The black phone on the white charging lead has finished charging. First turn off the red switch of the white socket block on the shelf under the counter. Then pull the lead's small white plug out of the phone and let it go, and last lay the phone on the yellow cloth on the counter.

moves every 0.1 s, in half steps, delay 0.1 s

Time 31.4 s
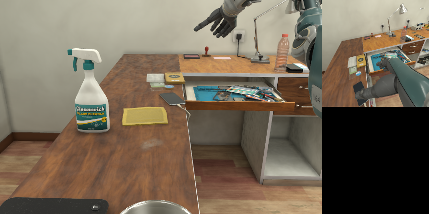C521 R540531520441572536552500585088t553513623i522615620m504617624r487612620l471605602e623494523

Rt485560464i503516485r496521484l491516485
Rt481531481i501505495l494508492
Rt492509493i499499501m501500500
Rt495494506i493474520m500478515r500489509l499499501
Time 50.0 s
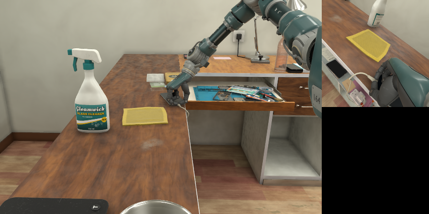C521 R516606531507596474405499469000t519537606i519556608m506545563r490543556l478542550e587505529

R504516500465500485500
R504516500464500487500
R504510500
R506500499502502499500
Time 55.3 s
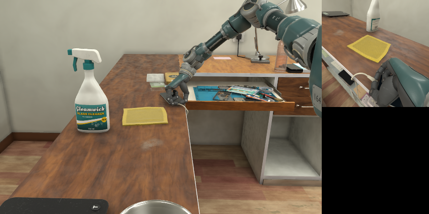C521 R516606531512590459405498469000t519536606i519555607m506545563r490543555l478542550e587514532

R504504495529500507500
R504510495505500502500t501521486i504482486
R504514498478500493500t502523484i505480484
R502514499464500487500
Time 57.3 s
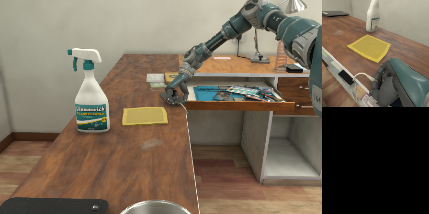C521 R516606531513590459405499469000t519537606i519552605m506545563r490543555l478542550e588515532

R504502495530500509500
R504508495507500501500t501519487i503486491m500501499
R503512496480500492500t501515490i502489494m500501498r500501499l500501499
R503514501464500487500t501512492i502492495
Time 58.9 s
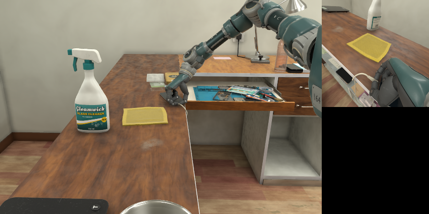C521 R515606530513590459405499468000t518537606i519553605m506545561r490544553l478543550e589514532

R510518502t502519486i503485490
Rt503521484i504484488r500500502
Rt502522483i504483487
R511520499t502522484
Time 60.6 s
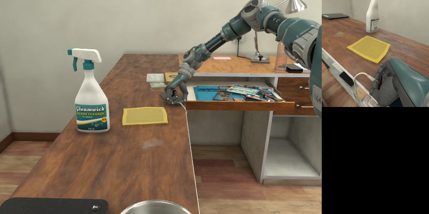C521 R515606531513588454405498469000t519537606i519553605m506545562r490542554l478542550e588518533

R507496478516500500500
R505492470521500505500
R500492466524500507500t502520486i504484489
R497494470527500508500t501516489i503487492m500500499r500501499l500501499
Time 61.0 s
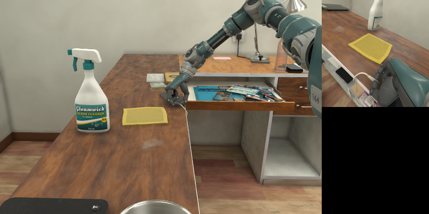C521 R515605527510594468405499469000t519537606i519553605m506545562r490543556l478542551e591508531

R497498477524500507500t501512492i502491495
R497500486519500506500t500509494i501493497
R498500492511500503500
Rm500500501r500500501l500499501
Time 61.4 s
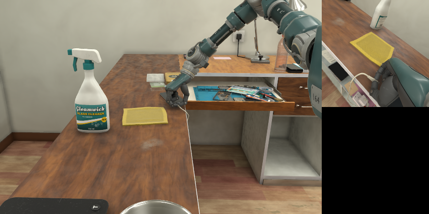C521 R514606525506598481405500469000t519536606i519553606m506545561r490544555l478543550e592504529

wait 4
R502500499
hold
hold
hold
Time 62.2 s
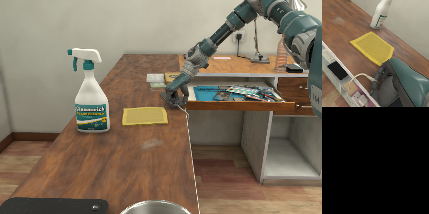C521 R514606524506598482405500469000t518536606i519553606m506545562r490544556l477542551e591503529

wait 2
R495500496506500503500
R488500495512500505500
R486500496514500504500
R489500497511500503500t501508495i501495497
Rt500503498i500498499
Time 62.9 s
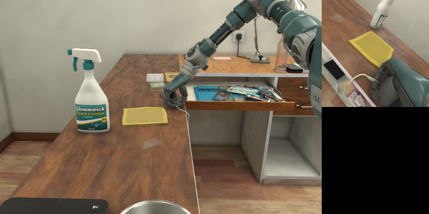C521 R512606524504599489405500469000t518536606i519553606m506545562r490544556l477542551e590502528

Rt500499500i500501500
Rt500499500i500501500
Rt500498500i500502500
Rt500498500i499502500
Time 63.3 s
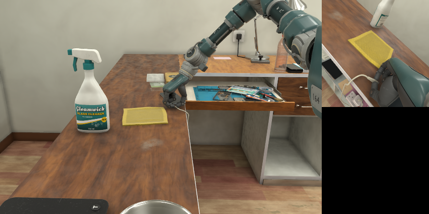C521 R511606524503599490405500469000t518535607i519554606m506545562r490544556l477542551e590502528

Rt500494500i499507500m500499502r500499501l500499501
Rt500494500i499509501m500499505r500498505
Rt500496500m500499506r500498504l501498505
Rt500499500i499504501m500500506r500498506l501499503
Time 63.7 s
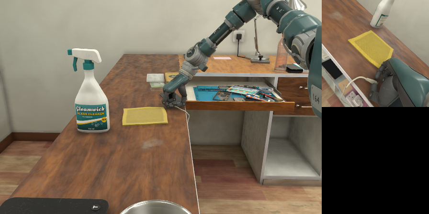C521 R511606524503599490405500469008t518529607i518561606m506544564r490543557l477541552e590502528

Ri500503501m500500506r500500504l501499506
R502490499503500501500i500502501m500500505r500501503
R503480501505500502500t499497500i499503501r500500502l501500504
R503466505511500503500i499502500m500500502
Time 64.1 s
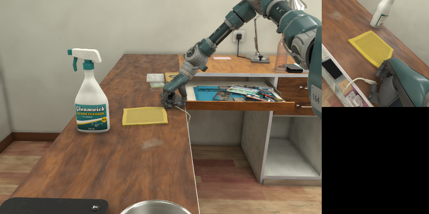C521 R511606524503599490405500469011t518528607i518566608m506544572r490542563l478539558e590502528

R503458510516500505500i499502500r500499501
R503458523522500507500t499494500i499507500r500499501
R504462537527500508500t500498500i500503500r500499501
R504466546530500509500t499494500i499506500
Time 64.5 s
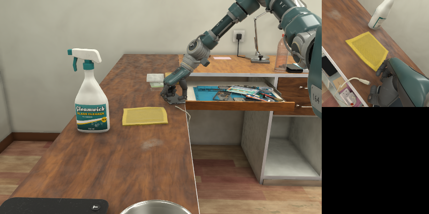C521 R512599527500600501405500469017t517524607i517569608m506544574r490541565l479539560e592494525

R504470546530500509500t500498500i500502500r500500501
R505474538525500509500t499492502i499507501
R503480528519500506500t499491506i499509506
R503488514511500503500
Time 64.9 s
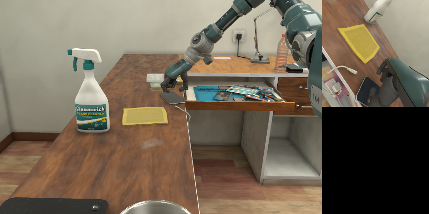C521 R512592537493598520405500469025t516519607i516575608m506544574r490540566l479539560e595489522

R502496504
Rt499498502
hold
hold
hold
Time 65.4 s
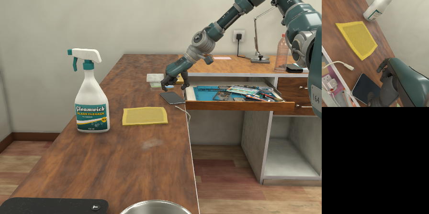C521 R512591540492597525405500470038t515511614i515583614m506544574r490540566l479539560e596488522

hold
R503498496
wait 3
Ri500501502m500500501
Rt501495505i501506507m499500512
Rt502488509i504514510m498512533
Rt501482509i505519507m499541546
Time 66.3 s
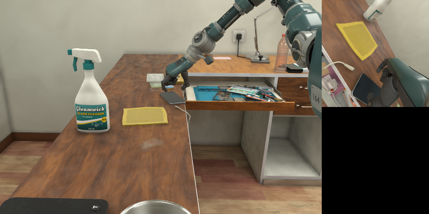C521 R512591539492597525405500470043t515508617i516588619m506543582r490540566l479539560e596488522

Rt498484505i506514503m501554537
Rt501490501i505506500m502548516
Rt500495499i503502500m501527502
hold
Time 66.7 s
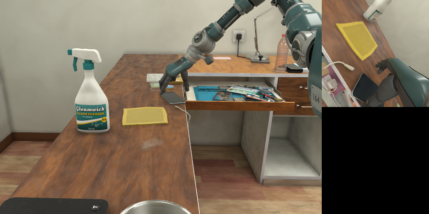C521 R512591539492597525405500470096t515489623i522605624m506595626r490540566l479539560e596488522

hold
R500502513493500499500t499505501i500494501m500496499
R498506530485500497500t499505501i500495501m500495500
R495512550476500493500t500505501i500495501m500495500
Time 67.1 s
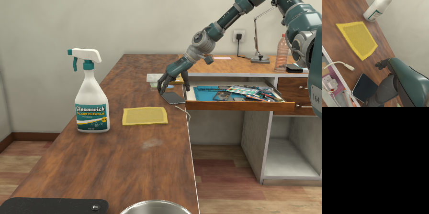C521 R512591541492597522405499469096t515491624i523602625m506603625r490540566l479539560e596491524

R491514559470500491500t500506502i500497501
R492522554473500492500t500513502i500493501m500495500r500500498l500500498e482574534
R497530540479500495500t500504500i500499500m500498500r499500500l500499500e486572530
R501538520489500497500t500509501i500497501m500495501r500500498l500500499
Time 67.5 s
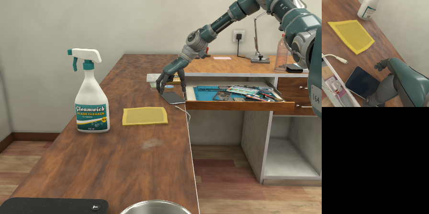C521 R510595550498600505405499469085t515498626i523598626m506599625r490540566l479539559e594500528

R503536505t500493498i501503499m500501500r500500501l500500501
R504526498t500493499
R503516496
Rm500502500
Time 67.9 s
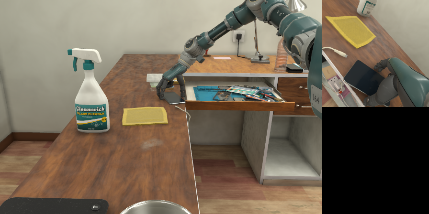C521 R510602553499600500405499469085t515498625i524598626m506597625r490540566l479539559e592508531

hold
R504506498m500503501
hold
Rt500502500i500496500m500497501
Rt500508500i500491500m500491501
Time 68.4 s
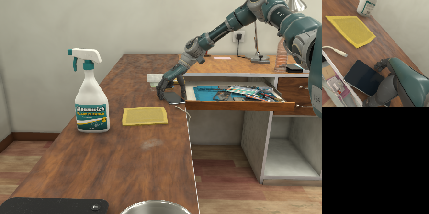C521 R510602553498600500405498469088t515495625i524599625m506597625r490540566l479539560e593509531

Rt500511500i500487500m500487500
Rt500511500i500487500
Rt500512500i500489500m500488500
R505508497499500498500t500509500i500501500m500495500
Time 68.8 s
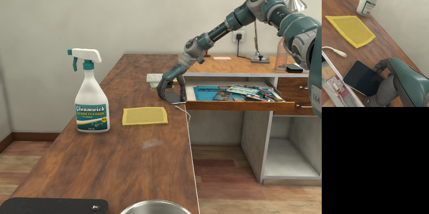C521 R510602553498600500405498469070t515501624i524585625m506588625r490540566l479539560e592509531

Rt500500501m500495500
Rt500504500i499498500m500499500
Rt501510500i499494500m500496500r500500499l500500499
Rt501516500i499491500m500494500r500500497l501500497
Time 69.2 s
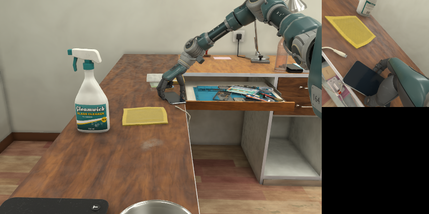C521 R510602553499600500405499469069t515502624i524586625m506586624r490540566l479539560e592509531

R505506497t501517500m500492500
R505500497i499491500r500500497l501501497
R505490497r500500497l501500498
R504478498l500500498
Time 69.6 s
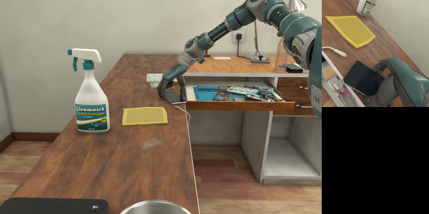C521 R510602553499600499405499469067t515504624i524586625m506586625r490540562l479540556e592508531

R501466497r500500497l500500498
R500460496
R502464495r500501497l500501498
R503476496
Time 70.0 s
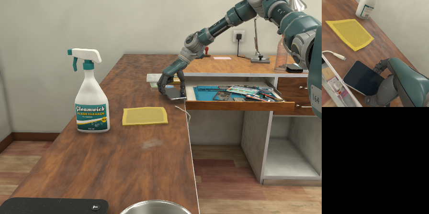C521 R510596553499600500405499469067t515503624i524585626m506586625r490540559l479540554e593505530

hold
R502496499r499501498l500501498
hold
R500496496
R492496477500502500500r500502499
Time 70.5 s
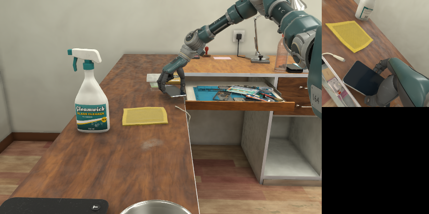C521 R510594553499600500405499469067t515503624i524585626m506586625r490542556l478541551e593503529

R481494456500506500500
R464492428500508500500
R454490409500512500500
R448490398500512500500
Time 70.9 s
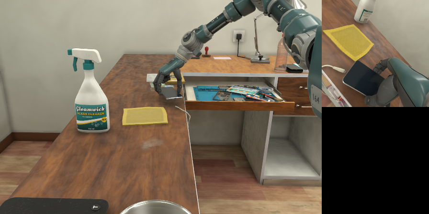C521 R505594543499600499404499473067t515503624i524585626m506586625r490543556l478541551e590499527

R448490398503512501500
R449490400501512502500
R451490399500514500500
R450492402500514500500
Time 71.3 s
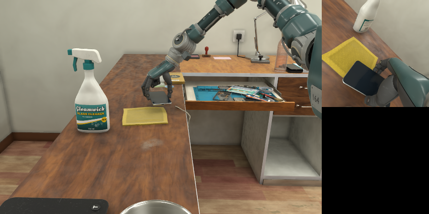C521 R494592522499600500402499482067t515503624i524585626m506586625r490543556l478541551e579491519

R453496407501512502500
R463514427
R475532450500504500500
R488540473
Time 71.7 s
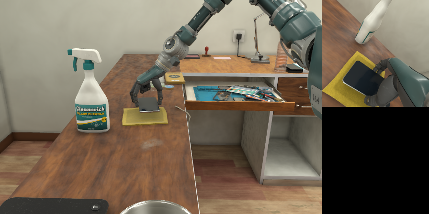C521 R485595505499600501401499489067t515503624i524585626m506586625r490543556l478541551e564487509

R494534485
R499522494
R503510496
R502502499t500516500i500491500
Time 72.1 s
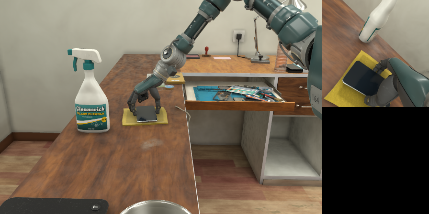C521 R483601503499600500401499489067t515503624i524585626m506586625r490543556l478541551e562491509

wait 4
R502502499t501516500
Rt500511501i499496500m500497500r500499502l500499501
Rt500502501i499504500m500505500r500498506l501498506
Rt500496500i500510500m500510500r500499506l501498505
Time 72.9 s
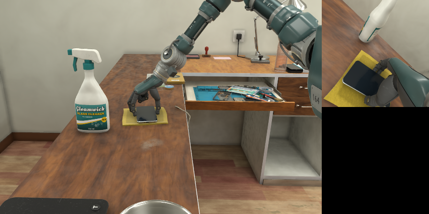C521 R484601503499600500401499489069t515503625i524586626m507587625r490542558l478540553e562491510

R502502499t500495500i500510500m500510500r500498507l500499503
Rt500494499i500509499m500509500r500499505l500500502
Rt500495499i500506499m499507500r500499503
Rt500496499m499506500r500500502
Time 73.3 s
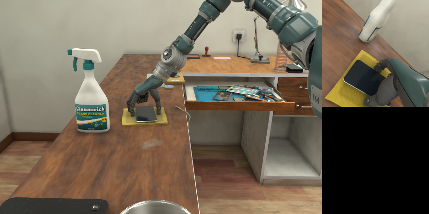C521 R484601503499600500401499489082t515498624i524596625m507595625r490540565l478539557e562492510

Rt500496500i500504500m499507500l500500502
R501494497t500498500i500501500m500507499
R501488497m500507499
R501478497m500506499l501500501
